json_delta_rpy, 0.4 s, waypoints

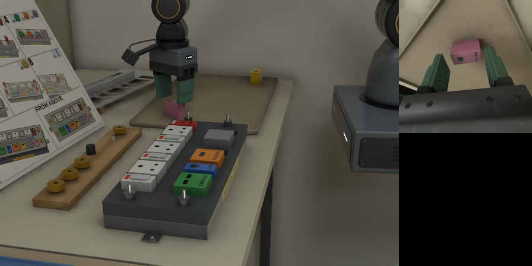R 525 -2 55, -1 0 -100, 78 -63 -1, 56. Base. Camera 345 1098 381, 11 -93 -35, -99 -11 -1

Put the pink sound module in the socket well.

{"arm": {"position": {"x": 0.5, "y": -0.4, "z": -15.9}}}
